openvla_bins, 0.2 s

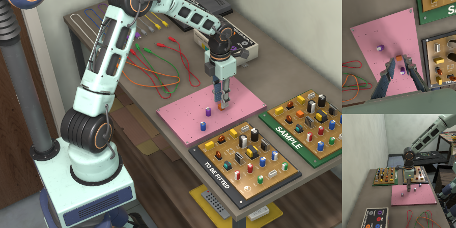R 166 -49 1895, 7 73 68, 51 56 -65, 29. Camera 1312, -7 -73 -68

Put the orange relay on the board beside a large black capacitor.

128 133 133 128 128 128 54
